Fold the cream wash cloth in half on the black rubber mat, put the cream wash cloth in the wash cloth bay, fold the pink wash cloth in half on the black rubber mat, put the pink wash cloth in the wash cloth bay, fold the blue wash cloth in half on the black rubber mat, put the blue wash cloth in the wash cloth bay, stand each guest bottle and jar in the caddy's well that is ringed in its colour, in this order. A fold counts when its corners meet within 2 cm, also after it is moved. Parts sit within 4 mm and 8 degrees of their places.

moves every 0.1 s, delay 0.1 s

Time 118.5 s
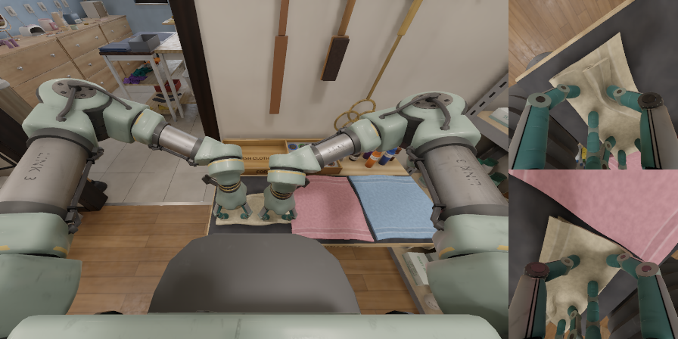C548 R519627317500600509500509400046t500469647i527515646m473515646e584545323 L485627318500600500500500600046t500531646i526485646m473485646e421539323 E500549

R500499491 L500499490
R500499491 L500499490
R499499492 L500498491
R499499492 L500498492
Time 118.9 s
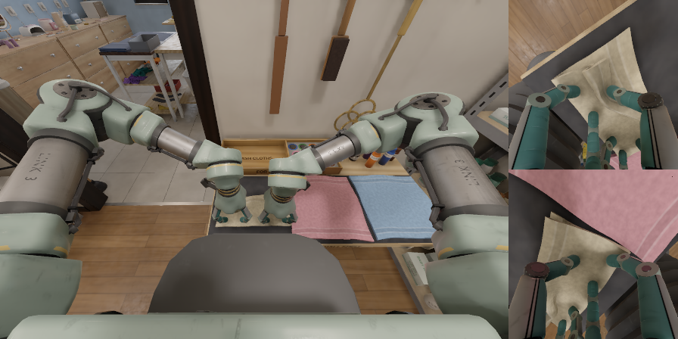C548 R519627314500600509500509400046t500469647i527515646m473515646e583545323 L485627315500600500500500600046t500531646i526485646m473485646e421540323 E500549

R499499493 L500499492
R500498493 L500499492
R500498493 L500499493
R500499494 L499499494
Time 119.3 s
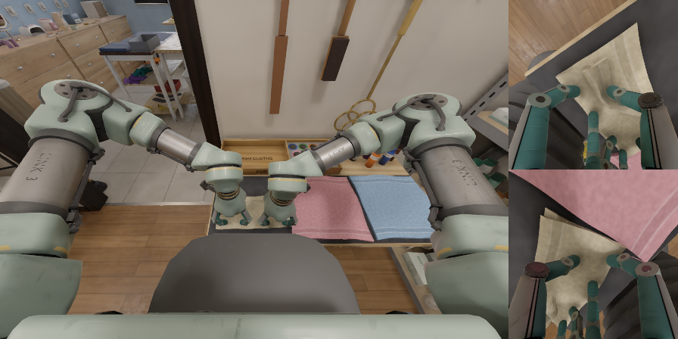C548 R518627313500600509500509400046t500469647i527515646m473515646e583546323 L485627313500600500500500600046t500531646i526485646m473485646e422540323 E500549

R500499495 L500499494
hold
Li501499501
Lm501498501
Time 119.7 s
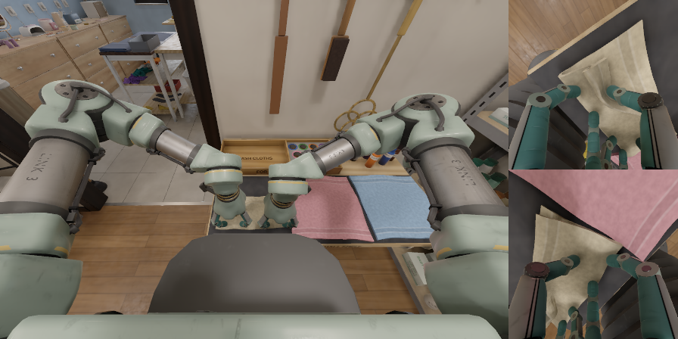C548 R518627311500600509500509400046t500469647i527515646m473515646e582546323 L485627311500600500500500600045t500531646i526486646m473486646e422540323 E500549

hold
Li501498501
Lm500498501
R500497499t500499500i501501500m499501500 L499498499t500501500i502497500m498497501
R500494499499500500500 L499496499i503496500
R500490500t500498500m498502500 L499494499t500502500i504495500m496496501
R500487502498500500500i501501500m499501500 L499491500
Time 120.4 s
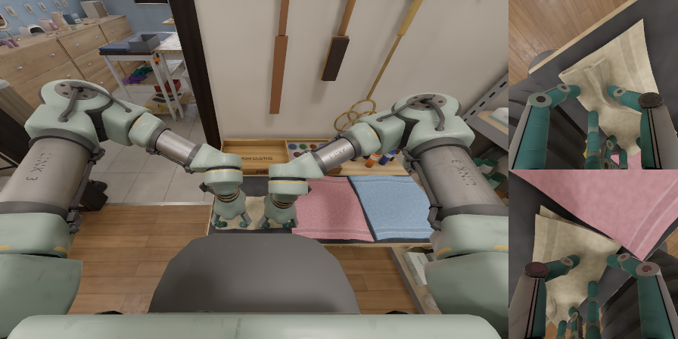C548 R518626311500600509500509400048t500468647i528516646m472516646e583545323 L484626311500600500500500600047t500532646i527484646m473484647e421539323 E500549

R501485504498500500500t500497500i502502500m498502500 L499489501t500502500i505497500m495496500
R501484506497500500500t500498500 L499487502i502500500m497499499
R502484508497500500500t500497500i503502500m498501500 L498487503t500503500
R502484511497500500500i502501500m498501500 L497487504t500502500
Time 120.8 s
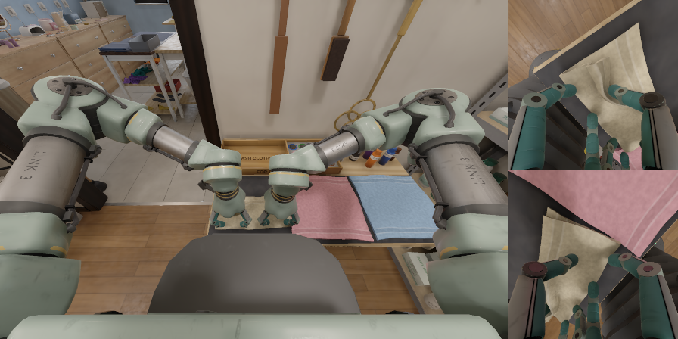C548 R519622313500600506500506400053t500465647i530517646m470517646e584542322 L484623312500600500500500600055t500534646i531481647m469481647e420537323 E500549

R502485514497500500500t500498500i502501500m498501500 L494487504t500503500i501500500m499500500
R502486516 L493488505
R502488518497500500500t500498500i502501500m498501500 L491489505m499500500
R502489519t500499500 L491490505m499500500
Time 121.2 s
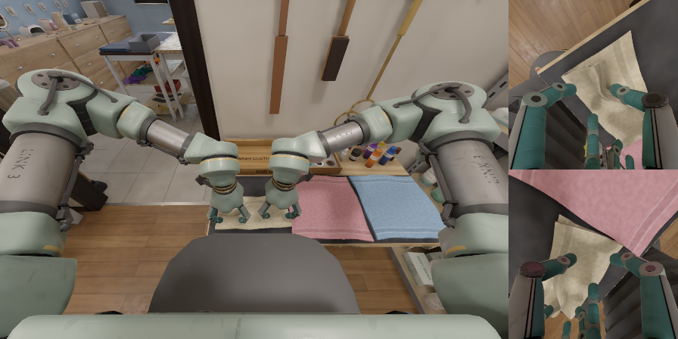C548 R519618317500600503500503400057t500463647i532518646m469518647e587539321 L482620313500600500500500600058t500537647i532481647m469481646e418534321 E500549

R502492518498500500500 L491492505
R501494516498500500500 L492494504
R501496511 L493496503
hold
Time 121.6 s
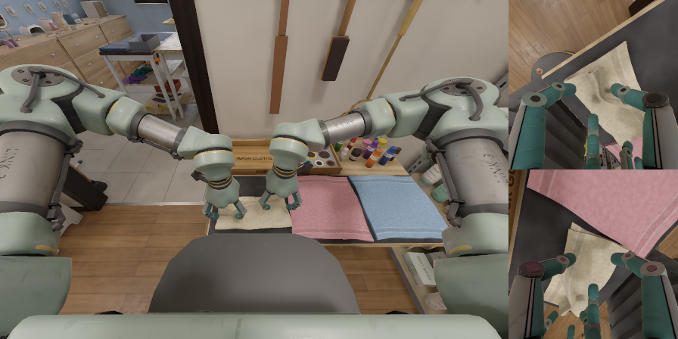C548 R520616323500600500500500400059t500462647i533519646m467519647e588538321 L480618315500600500500500600058t500537647i532481647m468481646e415533320 E500549

R500498502 L498498500
hold
hold
hold
L500501499
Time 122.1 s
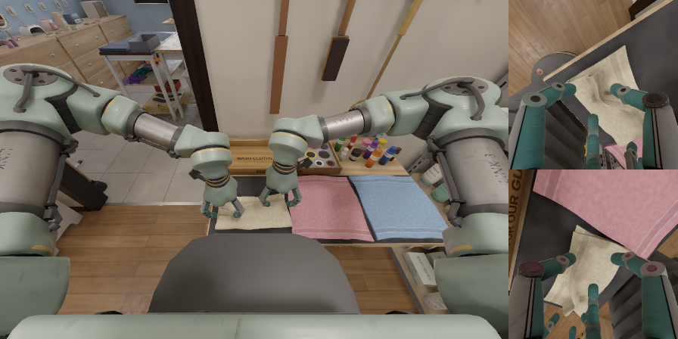C548 R520615324500600500500500400059t500462647i533519646m467519647e588537321 L479617316500600500500500600058t500537647i532481647m468481646e414533320 E500549

L500503499
L500506499
L500508499
L500510499
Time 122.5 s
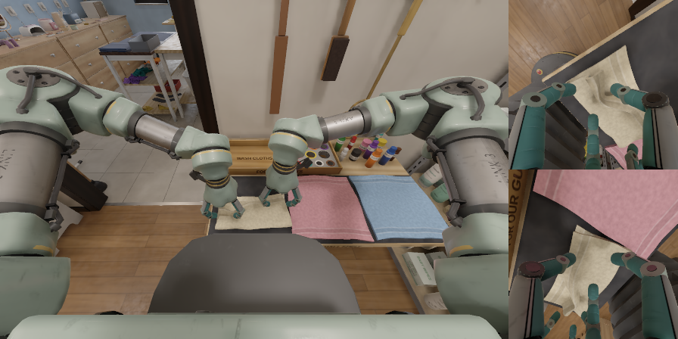C548 R520615324500600500500500400059t500462647i533519646m467519647e588537321 L479619316500600500500500600058t500537647i532481647m468481646e414534320 E500549

L500511499e503506502
L500511499
L500511499
L500511499
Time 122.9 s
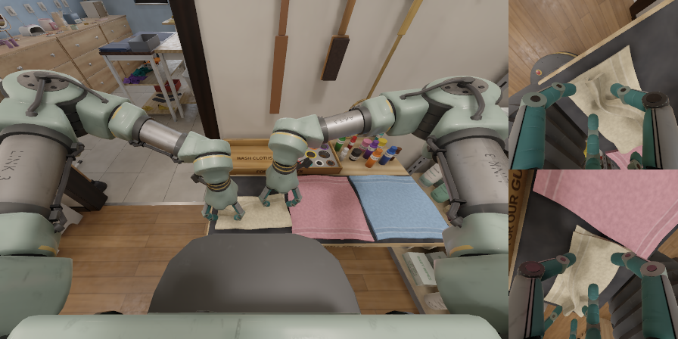C548 R520615324500600500500500400059t500462647i533519646m467519647e588537320 L479623316500600500500500600058t500537647i532481647m468481646e415535320 E500549

L500510499
L500509499
L500507499
hold
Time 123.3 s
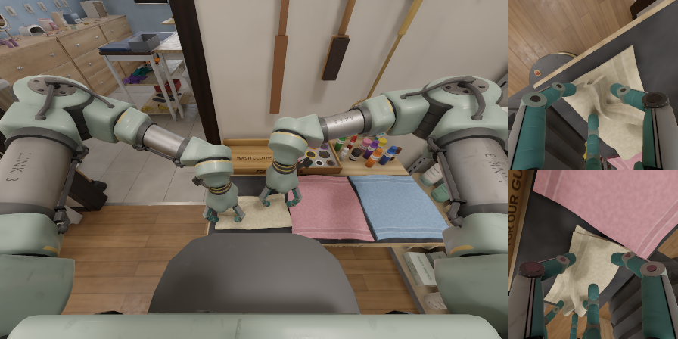C548 R520615324500600500500500400059t500462647i533519646m467519647e588537320 L479626316500600500500500600058t500537647i532481647m468481646e415538321 E500549

hold
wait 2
Lt500495500i496503500m504502500
hold
Lt500495500m504502500
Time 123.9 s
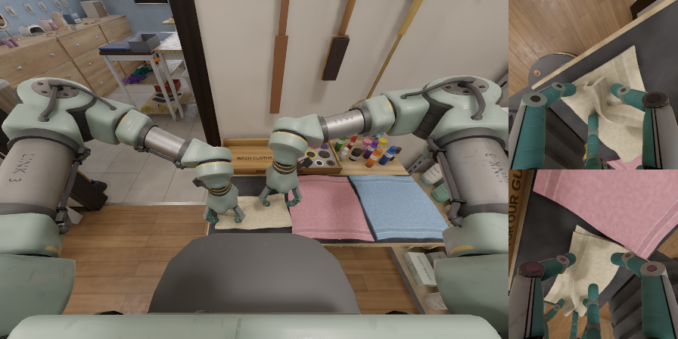C548 R520615324500600500500500400059t500462647i533519646m467519647e588537320 L479626316500600500500500600055t500535647i531482647m469482646e416538321 E500549

Lt500495500i496502500m504502500
Lt500495500i496502500m504503500
Lt500495500i496502500m504503500
Lt500495500i496502500m504503500
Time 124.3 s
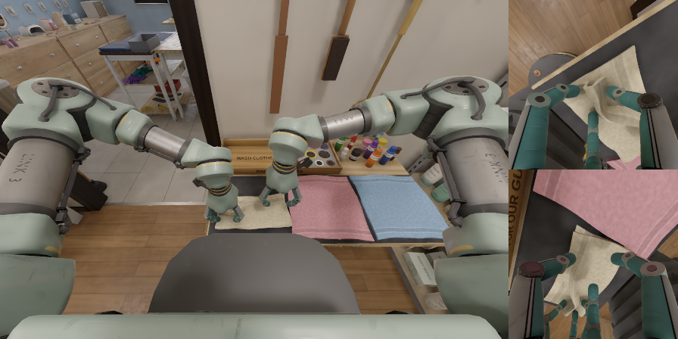C548 R520615324500600500500500400059t500462647i533519646m467519647e588537320 L479626316500600500500500600043t500529646i526485647m474485646e416538321 E500549

Lt500495500i496502500m504502500
Lt500495500i496502500m504502500
Lt500495500i496502500m504502500
Lt500495500i496502500m504502500
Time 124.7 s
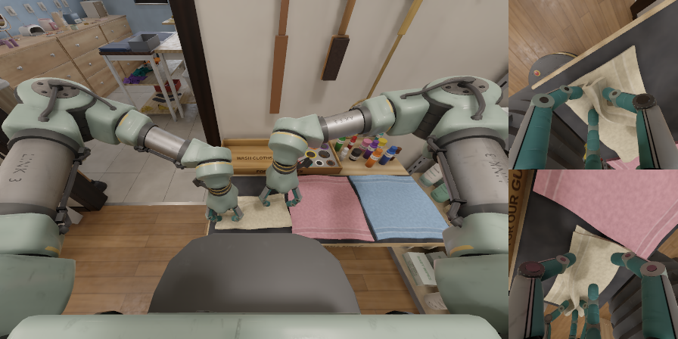C548 R520615324500600500500500400059t500462647i533519646m467519647e588537320 L479626316500600500500500600033t500523646i522487647m478487646e415538321 E500549

Lt500495500i496503500m504502500
Lt500495500i496503500m504502500
Lt500495500i496503500m504502500
Lt500495500i496502500m504502500
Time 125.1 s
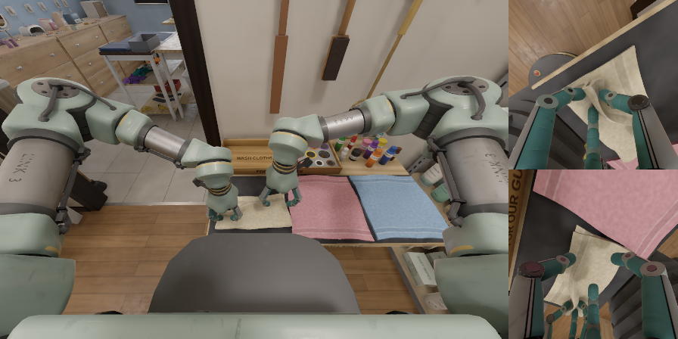C548 R520615324500600500500500400059t500462647i533519646m467519647e588537320 L479626316500600500500500600022t500517647i518490647m483490647e415538321 E500549

Lt500495500i495502500m504503500
Lt500495500i495502500m504503500
Lt500495500i495503500m504503500
Lt500495500i495503500m505503500
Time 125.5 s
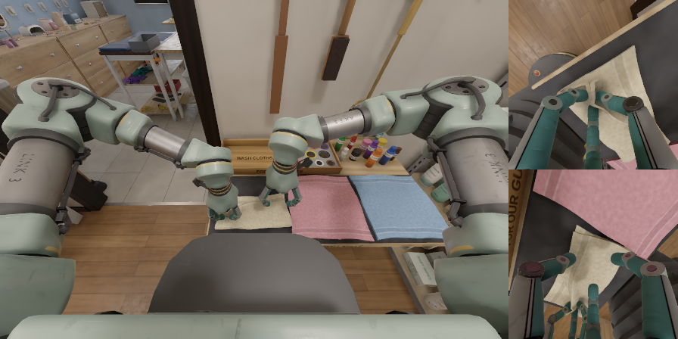C548 R520615324500600500500500400059t500462647i533519646m467519647e588537320 L479626316500600500500500600012t500511647i513492647m486492647e415538321 E500549

Lt500494499i494504499m505503499
Lt500493499i493504499m506504499
Lt500498499i492505499m507505499
Lt500492496i490506494m510506495
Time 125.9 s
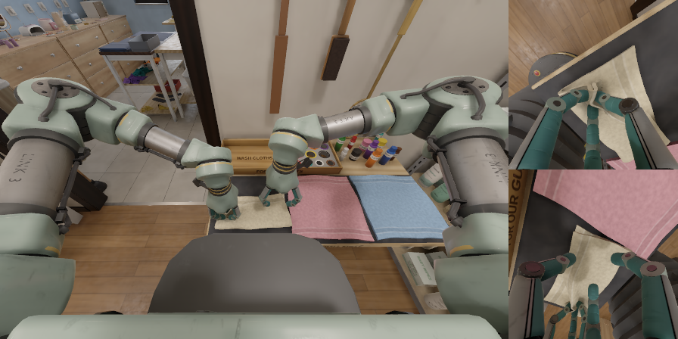C548 R520615324500600500500500400059t500462647i533519646m467519647e588537320 L479626316500600500500500600010t500510648i512493649m488492649e415538321 E500549

Lt500479488i475515482m524515483
Lt500469480i464520469m535520470
Lt500467477i462522464m537522465
hold
Li462523465
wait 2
L500497499501500500500
L500494500
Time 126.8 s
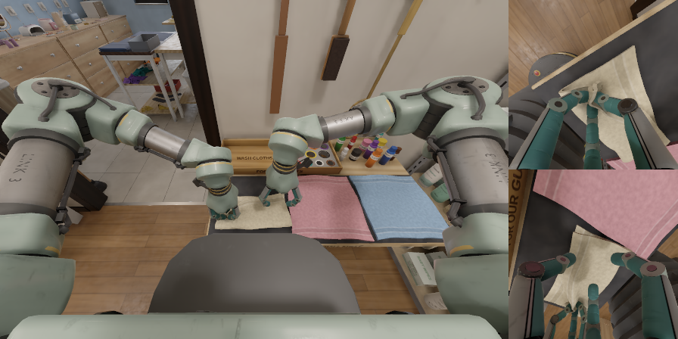C548 R520615324500600500500500400059t500462647i533519646m467519647e588537320 L479626316500600500500500600006t500508647i510493648m490492648e416538321 E500549

L499491501502500500500
L499488502503500500500
L498488502503500500500
L498488503504500500500
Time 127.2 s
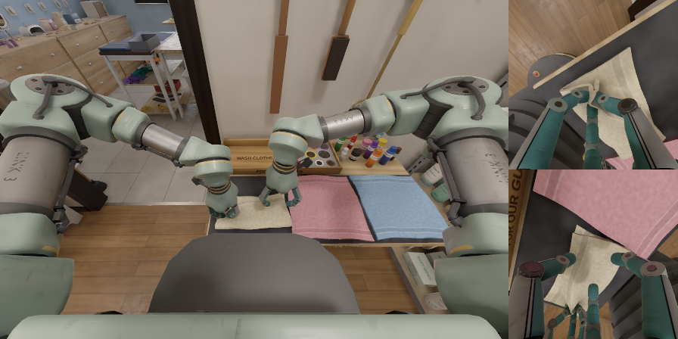C548 R520615324500600500500500400059t500462647i533519646m467519647e588537320 L479624316500600502500498600006t500508647i510493648m490492648e415536321 E500549

L498490503504500500500
L498491504505500500500
L498492504505500500500
L498494505505500500500
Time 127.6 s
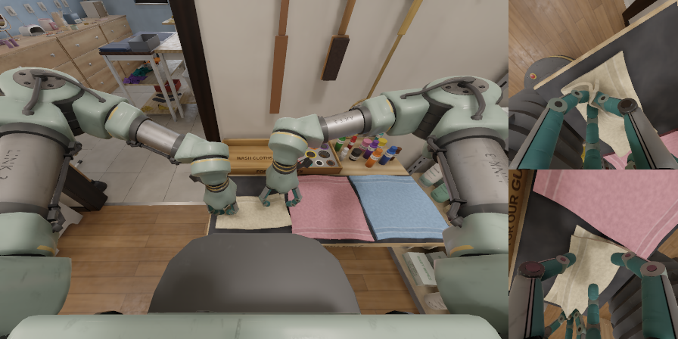C548 R520615324500600500500500400059t500462647i533519646m467519647e588537320 L478621318500600507500493600006t500508647i510493648m490492648e414534320 E500549

L498495505505500500500
L498496505505500500500
L498497504504500500500
L498498503503500500500
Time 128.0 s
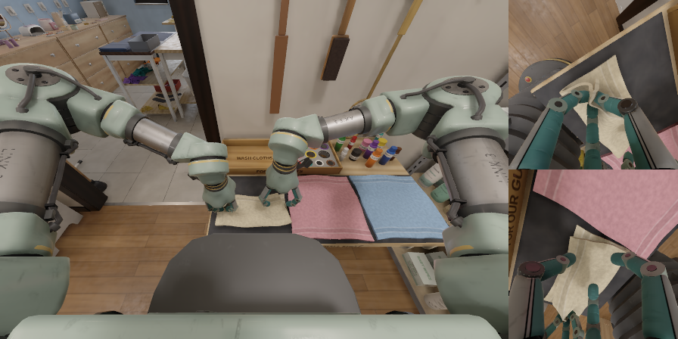C548 R520615324500600500500500400059t500462647i533519646m467519647e588537320 L477620320500599512500488599006t500508647i510493648m490493648e414532319 E500549

hold
hold
L499499500501500500500
hold
L500498499
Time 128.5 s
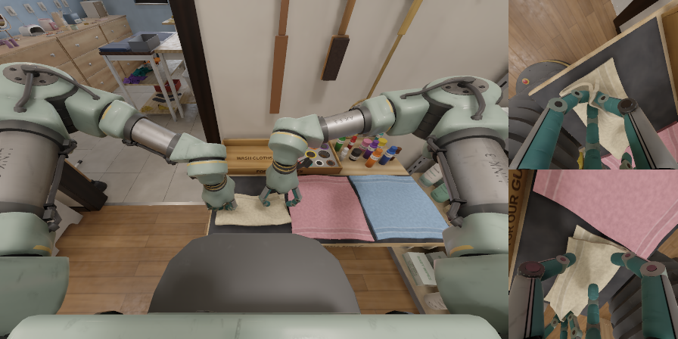C548 R520615324500600500500500400059t500462647i533519646m467519647e588537320 L477620321500599514500486599006t500508647i510493648m490493648e414532319 E500549

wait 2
L501499499
L502500499
L504501499499500500500
L505501499
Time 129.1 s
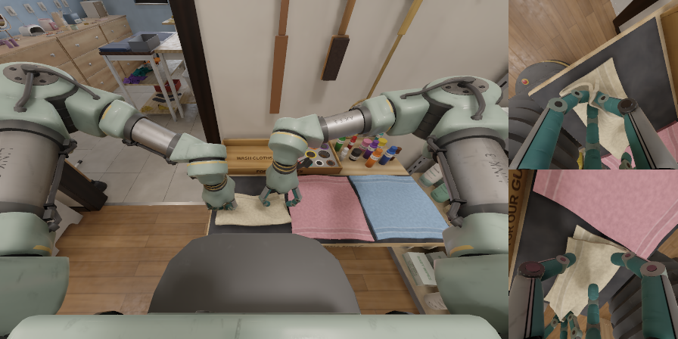C548 R520615324500600500500500400059t500462647i533519646m467519647e588537320 L477620321500599514500486599006t500508647i510493648m490493648e414532319 E500549

L506501499498500500500
L507501500
L507502500498500500500
L507502499498500500500
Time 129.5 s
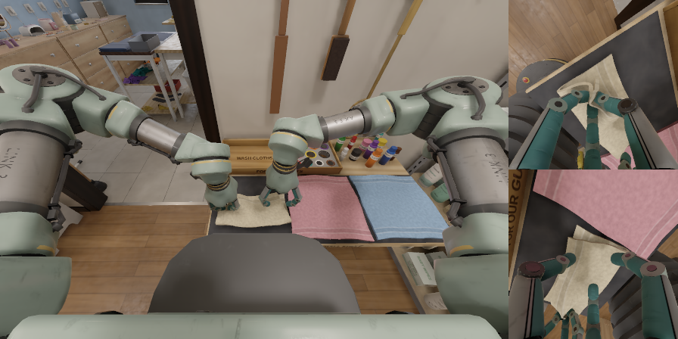C548 R520615324500600500500500400059t500462647i533519646m467519647e588537320 L479621321500599512500488599006t500508647i510493648m490493648e416533320 E500549

L507503499498500500500
L507503499498500500500
L506504499
L506504499498500500500
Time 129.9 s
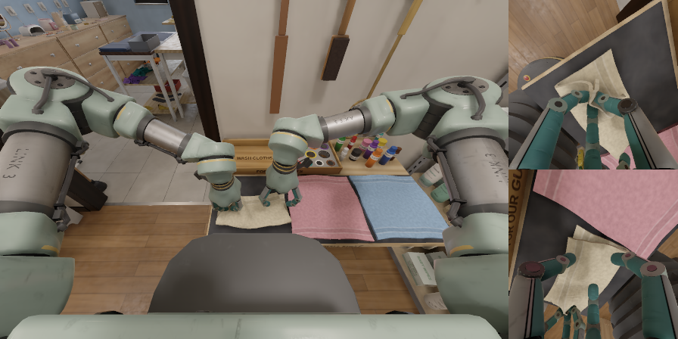C548 R520615324500600500500500400059t500462647i533519646m467519647e588537320 L482622321500600509500491600006t500508647i510493648m490493648e418535321 E500549

L505504499
L504503499
L503503499499500500500
L503502499
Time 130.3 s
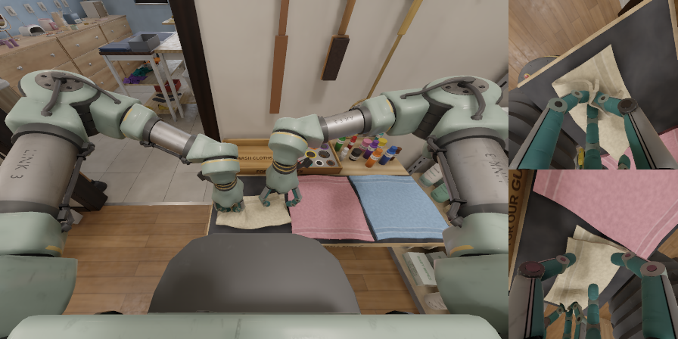C548 R520615324500600500500500400059t500462647i533519646m467519647e588537320 L483623321500600508500492600006t500508647i510493648m490492648e419536322 E500549

hold
hold
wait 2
R500499501t500505500i496498500m504498500
R500500503
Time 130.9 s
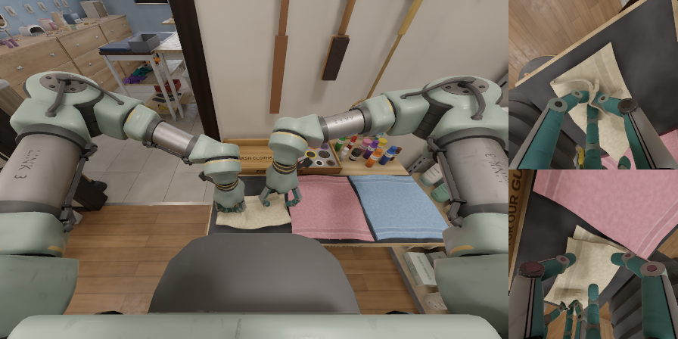C548 R520615324500600500500500400059t500463647i533519646m467519647e588537320 L483624321500600507500493600006t500508647i510493648m490492648e420536322 E500549

R500501505t500505500i496498500m504498500
R499502506t500505500i496498500m504497500
R499503507t500505500i496498500m504497500
R499503508t500505500i496497500m504497500
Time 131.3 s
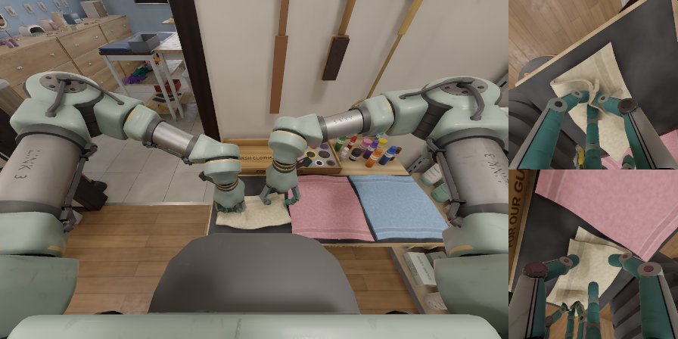C548 R520616326500600500500500400048t500469647i528517646m472516646e587538321 L483624321500600507500493600006t500508647i510493648m490492648e420536322 E500549

R499504509t500505500i496497500m504498500 L500499499499500500500
R499504509t500505500i496497500m504498500
R498504510t500505500i496498500m504498500
R498505509t500505500i496498500m504498500
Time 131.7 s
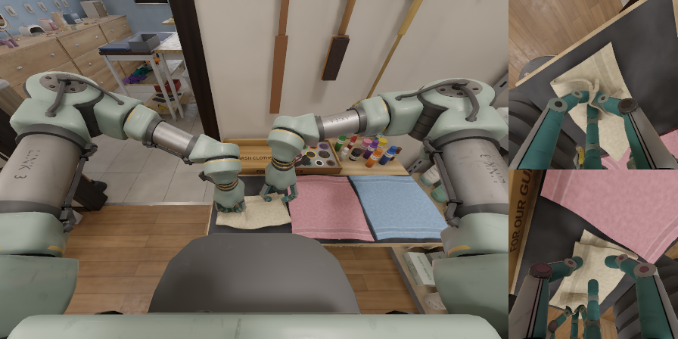C548 R520617329500600500500500400036t500476647i523513646m477513646e587539321 L483624321500600507500493600006t500508647i510493648m490492648e420537322 E500549

R498505509t500505500i496498500m504498500
R499506509t500505500i496498500m504498500 L500499499499500500500
R499506509t500505500i496498500m504498500
R499506508t500505500i496498500m504498500
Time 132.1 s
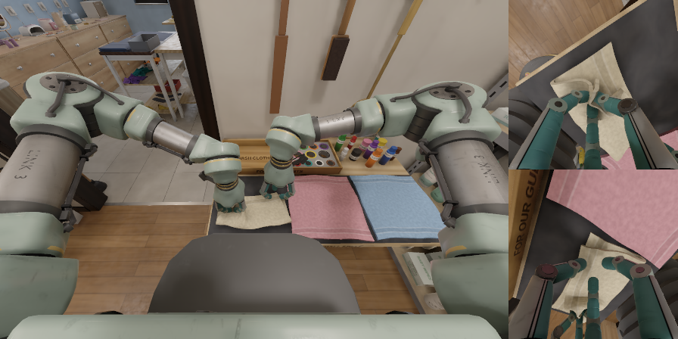C548 R519619332500600500500500400026t500482647i519511646m481511647e586540322 L483624321500600506500494600006t500508647i510493648m490492648e420537322 E500549

R499506506t500505500i496498500m504498500 L500499499499500500500
R499506505t500505500i496498500m504497500
R500507503t500505500i496497500m504497500 L500499499499500500500
R500507502t500505500i496497500m504497500 L500499499499500500500
